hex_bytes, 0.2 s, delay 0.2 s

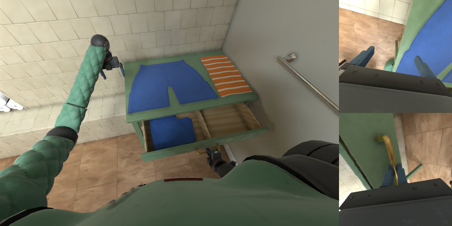R 240 806 258, -16 66 73, 15 75 -65, 12. L -360 572 678, 0 100 0, 98 0 21, 110. Base. Camera 1535, 0 83 56, 100 0 0

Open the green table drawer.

8028247D7800800800FF0800800800800800800000800800800
